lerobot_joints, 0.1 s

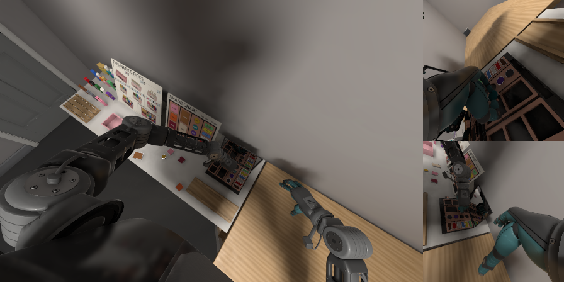R joints -16 43 -1 132 52 -68 -17, 379 -233 264, 0 1 -100, 70 71 1, 96, tips 15 -12 123, 21 106 124, 4 106 125, -13 107 122. L joints 40 33 -90 84 70 -26 -47, 400 41 26, 14 0 -99, -2 100 0, 12, tips 17 -28 106, 18 -65 108, 7 -45 63, -10 -43 55. Torso joints 718. Base. Head 35 69. Camera 206 32 896, 30 21 -93, 57 -82 0
{"right_j1.pos": -16.4, "right_j2.pos": 42.6, "right_j3.pos": -1.4, "right_j4.pos": 131.8, "right_j5.pos": 52.5, "right_j6.pos": -68.4, "right_j7.pos": -17.2, "right_grip.pos": 100, "right_thumb_x.pos": 15.0, "right_thumb_y.pos": -12.1, "right_thumb_z.pos": 123.1, "right_index_x.pos": 21.1, "right_index_y.pos": 105.7, "right_index_z.pos": 124.2, "right_middle_x.pos": 4.0, "right_middle_y.pos": 106.4, "right_middle_z.pos": 125.3, "right_ring_x.pos": -12.5, "right_ring_y.pos": 106.7, "right_ring_z.pos": 121.6, "left_j1.pos": 39.8, "left_j2.pos": 32.7, "left_j3.pos": -89.6, "left_j4.pos": 83.5, "left_j5.pos": 69.5, "left_j6.pos": -26.5, "left_j7.pos": -46.6, "left_grip.pos": 12, "left_thumb_x.pos": 17.2, "left_thumb_y.pos": -28.1, "left_thumb_z.pos": 106.5, "left_index_x.pos": 17.5, "left_index_y.pos": -64.6, "left_index_z.pos": 108.1, "left_middle_x.pos": 6.5, "left_middle_y.pos": -44.7, "left_middle_z.pos": 62.8, "left_ring_x.pos": -10.2, "left_ring_y.pos": -43.1, "left_ring_z.pos": 55.5, "t1.pos": 718.0, "forward.pos": 0.0, "left.pos": 0.0, "turn_left.pos": 0.0, "pan.pos": 34.9, "tilt.pos": 68.8}

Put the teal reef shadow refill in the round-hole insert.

{"right_j1.pos": -16.4, "right_j2.pos": 42.6, "right_j3.pos": -1.3, "right_j4.pos": 131.8, "right_j5.pos": 52.6, "right_j6.pos": -68.4, "right_j7.pos": -17.2, "right_grip.pos": 100, "right_thumb_x.pos": 14.9, "right_thumb_y.pos": -12.0, "right_thumb_z.pos": 123.1, "right_index_x.pos": 21.1, "right_index_y.pos": 105.6, "right_index_z.pos": 124.2, "right_middle_x.pos": 3.9, "right_middle_y.pos": 106.3, "right_middle_z.pos": 125.3, "right_ring_x.pos": -12.6, "right_ring_y.pos": 106.7, "right_ring_z.pos": 121.6, "left_j1.pos": 40.0, "left_j2.pos": 27.4, "left_j3.pos": -89.8, "left_j4.pos": 79.6, "left_j5.pos": 65.4, "left_j6.pos": -26.2, "left_j7.pos": -42.8, "left_grip.pos": 0, "left_thumb_x.pos": 17.3, "left_thumb_y.pos": -33.0, "left_thumb_z.pos": 104.2, "left_index_x.pos": 18.8, "left_index_y.pos": -57.5, "left_index_z.pos": 105.4, "left_middle_x.pos": 6.5, "left_middle_y.pos": -44.8, "left_middle_z.pos": 62.7, "left_ring_x.pos": -10.2, "left_ring_y.pos": -43.1, "left_ring_z.pos": 55.4, "t1.pos": 717.5, "forward.pos": 0.0, "left.pos": -0.1, "turn_left.pos": 0.0, "pan.pos": 34.9, "tilt.pos": 68.8}
